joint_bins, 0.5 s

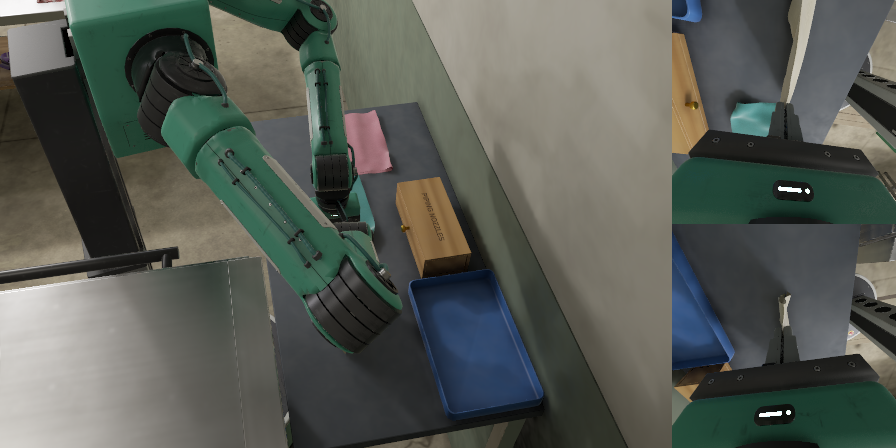R joints 62 70 -118 123 -137 55 -8, 315 -359 979, 0 -1 -100, -98 18 0, 2. L joints 61 -8 -111 87 59 -74 4, 348 -176 978, 1 1 -100, -98 19 -1, 2. Torso joints 942. Base. Camera 25 -1081 2126, 23 62 -75, 94 -35 0

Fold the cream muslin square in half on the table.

124 112 132 99 140 115 117 0 121 125 128 97 130 141 105 0 128 128 128 128
